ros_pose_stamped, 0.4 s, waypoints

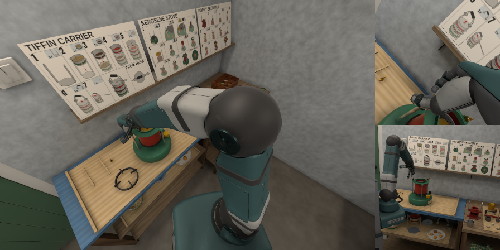R 464 378 263, 15 9 -98, 70 69 17, 16, tips 46 25 122, 21 68 125, 6 44 74. Base. Camera 17 161 773, 65 -10 -75, -15 -99 0
pose: {position: {x: 0.4640, y: 0.3777, z: 0.2634}, orientation: {x: 0.386, y: 0.918, z: 0.070, w: 0.054}}
gripper: {position: 0.0159}
thumb: {thumb_x: 0.0461, thumb_y: 0.0252, thumb_z: 0.1219}
index: {index_x: 0.0215, index_y: 0.0685, index_z: 0.1254}
middle: {middle_x: 0.0064, middle_y: 0.0438, middle_z: 0.0745}
base: {forward: 0.0000, left: 0.0000, turn_left: 0.000}

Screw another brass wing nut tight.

pose: {position: {x: 0.4752, y: 0.3820, z: 0.2655}, orientation: {x: 0.207, y: 0.966, z: -0.042, w: 0.147}}
gripper: {position: 0.0155}
thumb: {thumb_x: 0.0465, thumb_y: 0.0252, thumb_z: 0.1219}
index: {index_x: 0.0214, index_y: 0.0687, index_z: 0.1255}
middle: {middle_x: 0.0066, middle_y: 0.0438, middle_z: 0.0739}
base: {forward: 0.0004, left: 0.0000, turn_left: 0.000}
